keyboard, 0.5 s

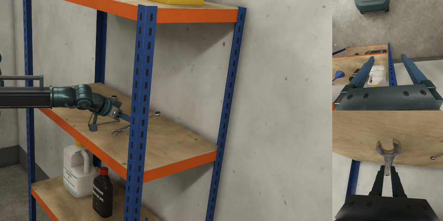R -65 547 1360, 71 50 50, -58 1 82, 17. L -700 666 1656, 0 100 0, -62 0 78, 80. Camera 1702, 3 34 94, 100 -9 0

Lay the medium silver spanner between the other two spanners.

R> a75 w86 q2 x17
